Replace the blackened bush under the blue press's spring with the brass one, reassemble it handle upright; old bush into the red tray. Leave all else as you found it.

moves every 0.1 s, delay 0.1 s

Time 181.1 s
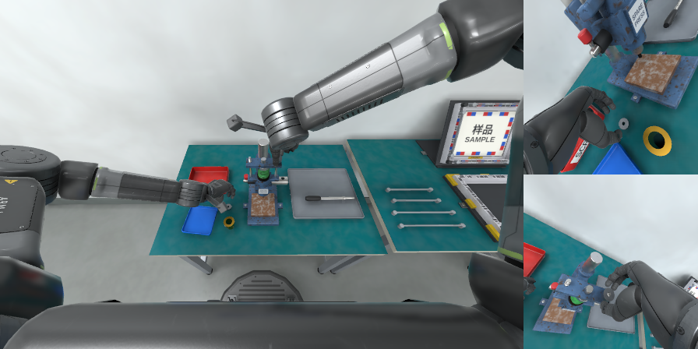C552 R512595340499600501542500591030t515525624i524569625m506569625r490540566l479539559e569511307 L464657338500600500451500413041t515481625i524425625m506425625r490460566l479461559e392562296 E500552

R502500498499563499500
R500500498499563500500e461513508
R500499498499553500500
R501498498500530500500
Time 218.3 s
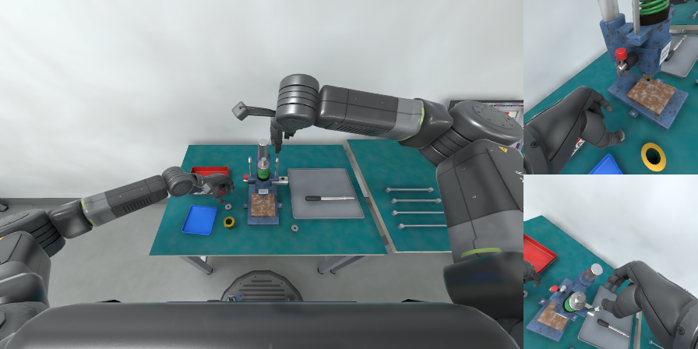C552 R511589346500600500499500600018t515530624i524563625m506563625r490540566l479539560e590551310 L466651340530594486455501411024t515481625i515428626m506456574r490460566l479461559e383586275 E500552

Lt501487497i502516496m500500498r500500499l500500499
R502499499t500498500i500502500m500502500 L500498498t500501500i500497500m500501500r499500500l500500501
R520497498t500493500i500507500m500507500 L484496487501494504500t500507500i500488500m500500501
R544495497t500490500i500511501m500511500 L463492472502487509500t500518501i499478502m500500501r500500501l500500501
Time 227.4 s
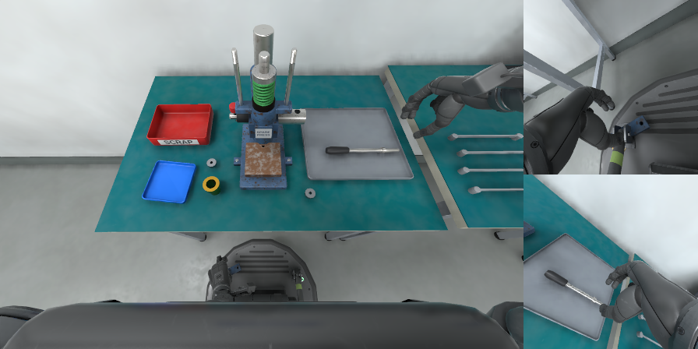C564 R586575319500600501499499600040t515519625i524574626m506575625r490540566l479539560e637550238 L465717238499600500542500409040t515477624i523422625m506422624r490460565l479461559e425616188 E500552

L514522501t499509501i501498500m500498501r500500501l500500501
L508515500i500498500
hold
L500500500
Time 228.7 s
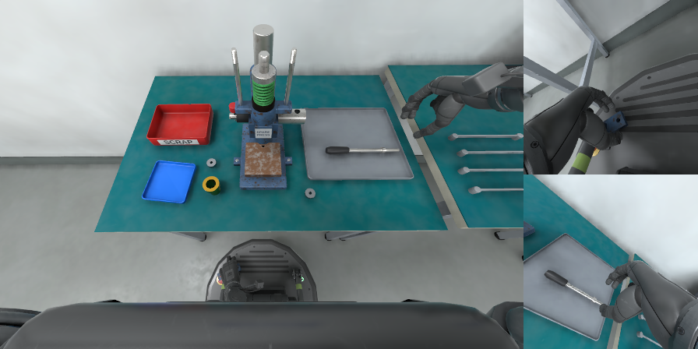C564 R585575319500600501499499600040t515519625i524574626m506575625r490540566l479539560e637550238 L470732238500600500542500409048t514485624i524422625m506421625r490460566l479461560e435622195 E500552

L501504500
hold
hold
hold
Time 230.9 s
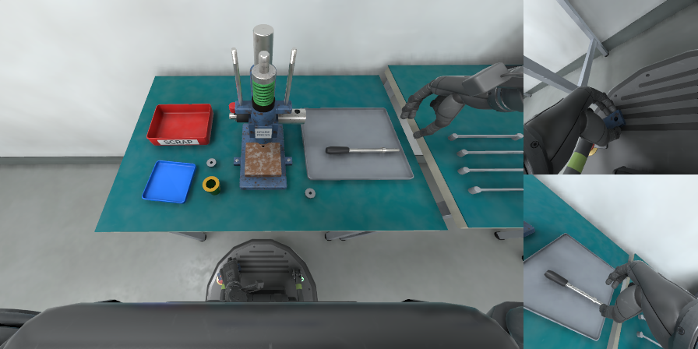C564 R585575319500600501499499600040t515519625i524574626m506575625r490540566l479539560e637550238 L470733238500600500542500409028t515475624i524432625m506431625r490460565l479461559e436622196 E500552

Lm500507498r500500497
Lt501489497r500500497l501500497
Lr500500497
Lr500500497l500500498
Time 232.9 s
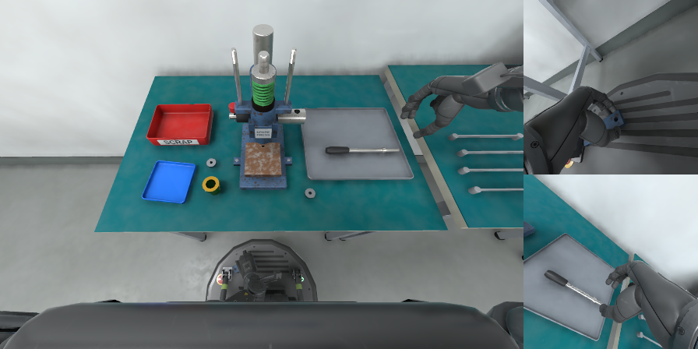C564 R585575319500600501499499600040t515519625i524574626m506575625r490540566l479539560e637550238 L487733246500600500542500409027t516475624i523433625m506432625r490458556l478458551e450625203 E500552

hold
Lt498512501i500495501m500497500r500499500
Lt497510502i500494501m501494502
Lt497514501i500494501
Lt497514500i500494501m500494502
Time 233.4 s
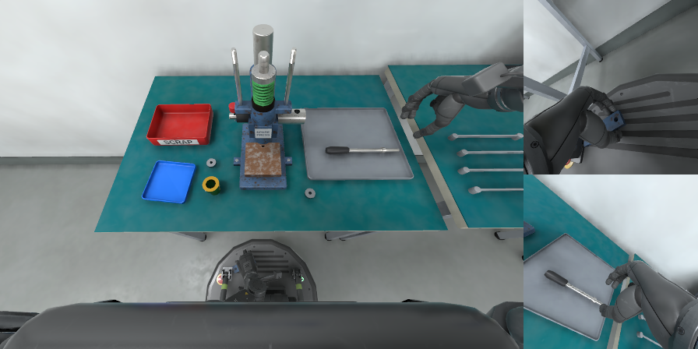C564 R585575319500600501499499600040t515519625i524574626m506575625r490540566l479539560e637550238 L487733246500600500542500409043t513485625i523427626m507427627r490457556l478458551e450625203 E500552

Lt497514499i499494500m499494501
Lt498511499i498494500m498494501
Lt498508499i498494500m499494501
Lt499506500i499494500m499494501
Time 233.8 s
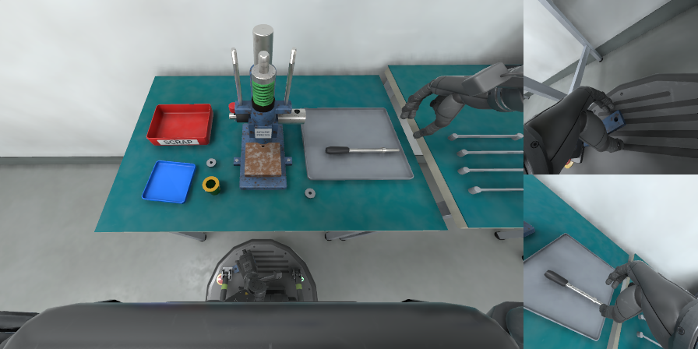C564 R585575319500600501499499600040t515519625i524574626m506575625r490540566l479539560e637550238 L487733246500600500542500409065t510500624i522420627m505420628r490457556l478458551e450625203 E500552

Lt499506500i499494500m500494501
Lt499506499i500494500m500494501
Lt499510497i500494499m500494500
Lt499511496i500494499m499494500
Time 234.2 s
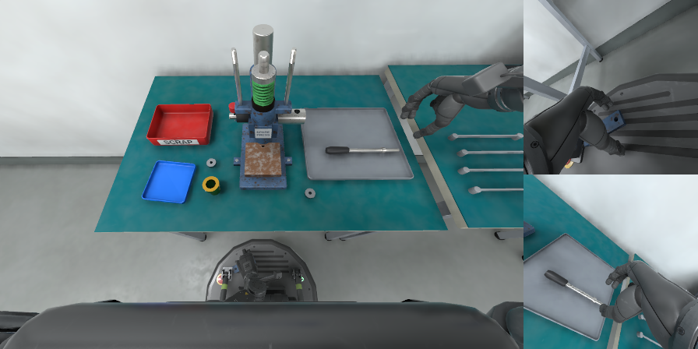C564 R585575319500600501499499600040t515519625i524574626m506575625r490540566l479539560e637550238 L487733246500600500542500409081t509508623i521412627m505412629r490457556l478458551e450625203 E500552

L500499500t499512496i501477495m499475497
L499493500i501477494m499475496
L497487499i501480493m500476494
L492487496i501487495m500483494
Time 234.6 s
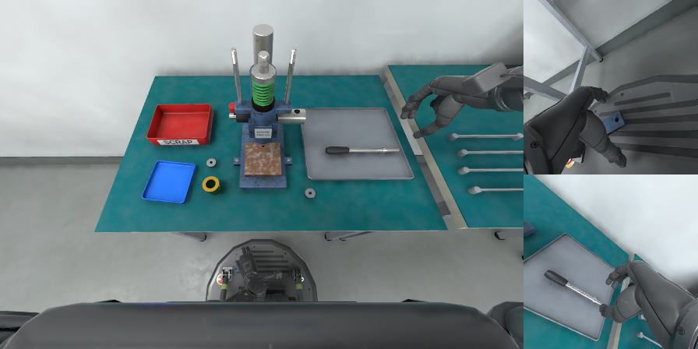C564 R585575319500600500499500600040t515519625i524574626m506575625r490540566l479539560e637550238 L487730246500600500542500409096t508520619i522388621m504386625r490457556l478458551e448624200 E500552

L487490493500501500500i501493497
L483493492i500495498
L482495492500501500500i500498499
L488497495
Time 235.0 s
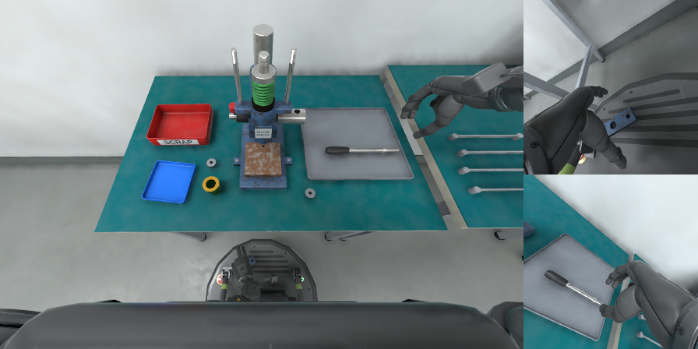C564 R585575319500600501499499600040t515519625i524574626m506575625r490540566l479539560e637550238 L481727243500600500541500409096t508520619i523379617m504375621r490457556l478458551e441623195 E500552

hold
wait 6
Li500499500
Lt502504498i500497497m500499498r500502504l501501501
Lt504510494i499499498m500495495r499499529l502505514
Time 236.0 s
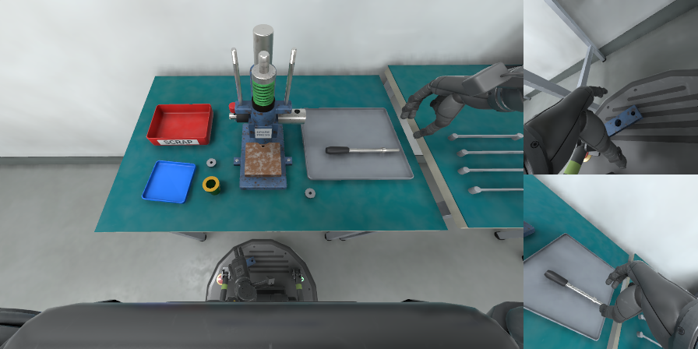C564 R585575319500600501499499600040t515519625i524574626m506575625r490540566l479539560e637550238 L480727242500600500541500409096t508520619i523378617m504375621r490457556l478458551e440622195 E500552

Lt505513490i498493492m500496490r496467556l500493542
Lt505511491i499491490m500496491r496420546l494453551
Lt506507493m500497493r498419520l488415520
Lm500498495r501449495l491425489
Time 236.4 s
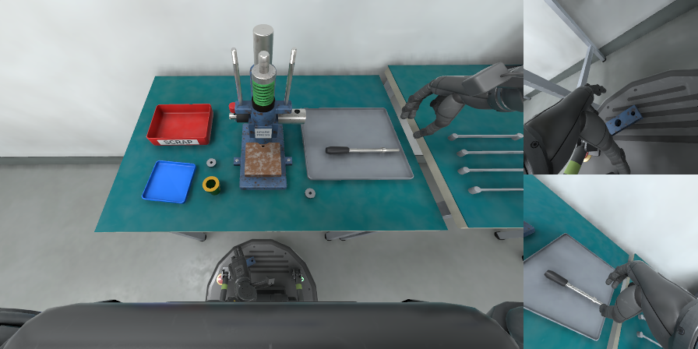C564 R585575319500600501499499600040t515519625i524574626m506575625r490540566l479539560e637550238 L480727242500600500541500409096t514534609i521373610m504371611r486406617l476434604e440622195 E500552

Lt499501498r502484493l496461478
Lt495500500m500500499r501490494
L500502501t498500499l500496496
L500506501
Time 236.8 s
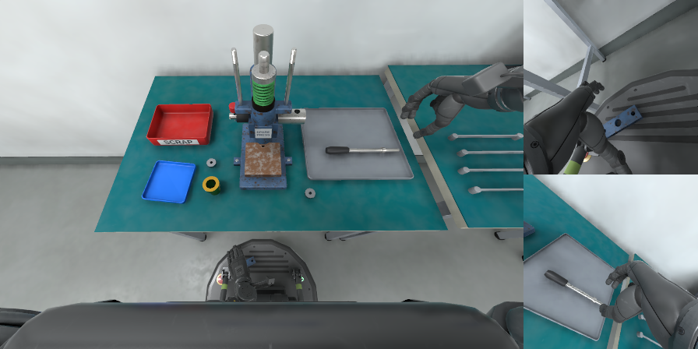C564 R585575319500600501499499600040t515519625i524574626m506575625r490540566l479539560e637550238 L480727242500600500541500409096t514536607i521370607m504369608r488372606l470376585e440622195 E500552

L500510501
L499511500
L499511500
L500511500
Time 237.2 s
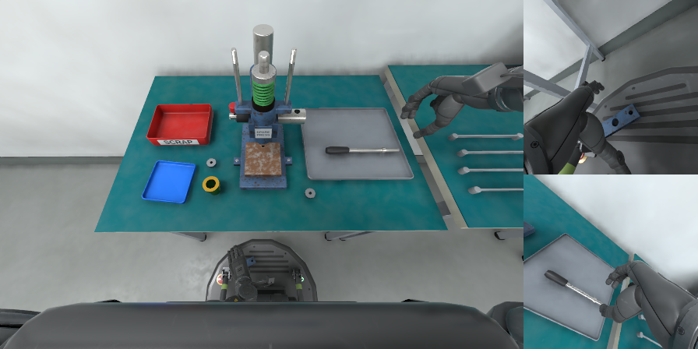C564 R585575319500600501499499600040t515519625i524574626m506575625r490540566l479539560e637550238 L479731243500600500541500409096t515536606i521370607m504369608r488369604l470376585e443624198 E500552

L500508500
L500504500
hold
hold
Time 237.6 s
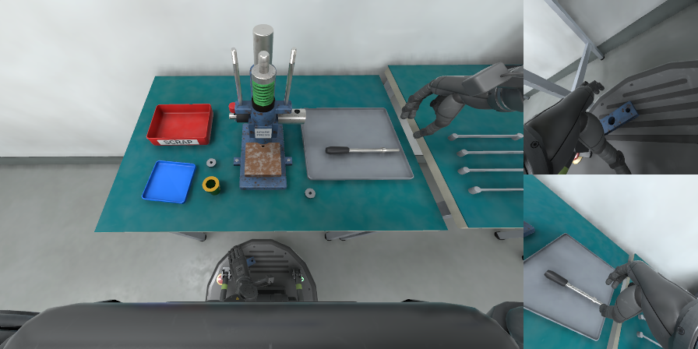C564 R585575319500600501499499600040t515519625i524574626m506575625r490540566l479539560e637550238 L480734243500600500541500409096t515536606i521370607m504369608r488369604l470376585e445624200 E500552

hold
Lt500495506i500506505m500506505r500506505l502505506
Lt500489509i500511509m500512509r500512510l502510511
Lt500489509i500512510m500513510r500513510l502511511
Lt500491507i500512509m500512509r500513509l501511509
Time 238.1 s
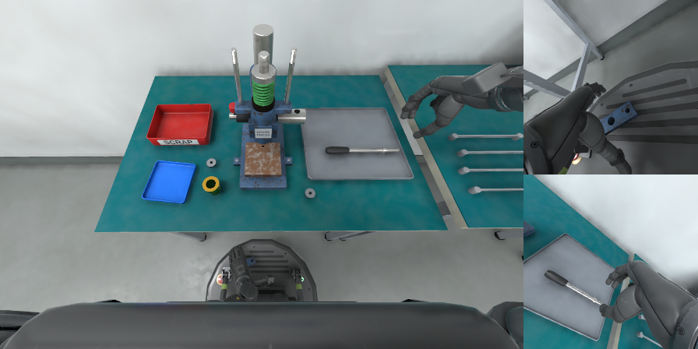C564 R585575319500600501499499600040t515519625i524574626m506575625r490540566l479539560e637550238 L480734243500600500541500409096t515527614i521380615m504380617r488379613l471385594e445624200 E500552

Lt500494504i500513508m500512508r500513508l500511508
Lt500495502i500513507m500513506r500512506l500509506
Lt500496502i500507504m500506503r500505503l500504503
Lt500494503i500505502m500504501r500504501l500502501
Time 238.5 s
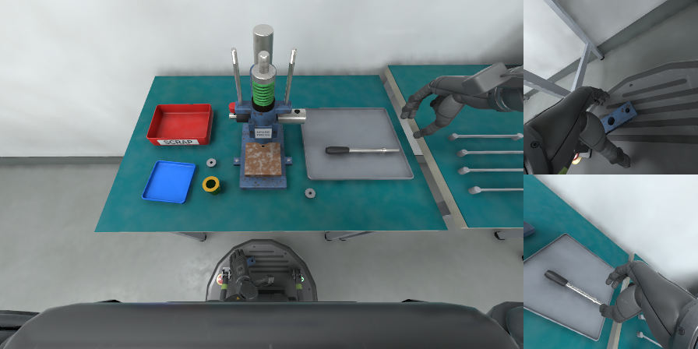C564 R585575319500600501499499600040t515519625i524574626m506575625r490540566l479539560e637550238 L480734243500600500541500409096t515520619i521394624m504394625r488393621l472396602e445624200 E500552

Lt500492505
Lt500495503
Lt500496502
Li500499500m500502501
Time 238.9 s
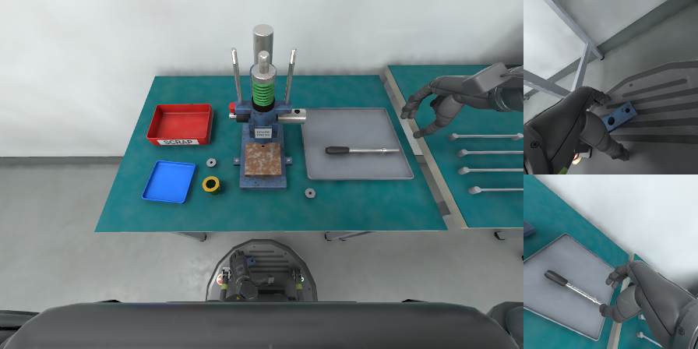C564 R585575319500600501499499600040t515519625i524574626m506575625r490540566l479539560e637550238 L480734243500600500541500409096t515513623i521399626m504395625r488395621l472397603e445624200 E500552

Lt500491503i500503501m500504501
Lt500498500i500499499m500501500
Lt500492502i500502500m500502500
Lt500503499i500496499m500498500l501501501
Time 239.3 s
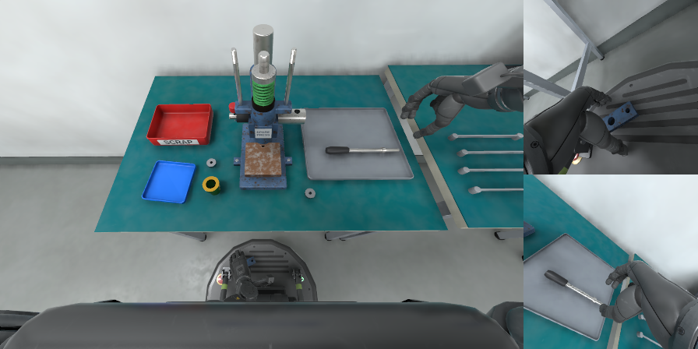C564 R585575319500600501499499600040t515519625i524574626m506575625r490540566l479539560e637550238 L480734243500600500541500409093t515507624i521402626m504397626r488395621l472397603e445624200 E500552

hold
Lt500495500i500499499m500505500r499506500l500500501
Lt500487501i500508500m500511500r499511500l500504502
Lt500487501i500509500m500511500r500512500l500508504
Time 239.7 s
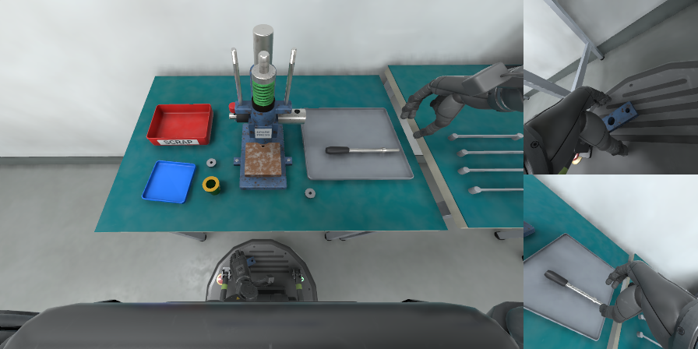C564 R585575319500600501499499600040t515519625i524574626m506575625r490540566l479539560e637550238 L480734243500600500541500409084t515502625i521403627m504402626r487401622l472400604e445624200 E500552

Lt500490500i500506499m500511500r500512500l500511505
Lt500491500i500507499m500511500r500512500l500511503
Lt500492499i500509499m500511499r500510500l500511502
Lt500497500i500510500m500505500r500505500l500505500
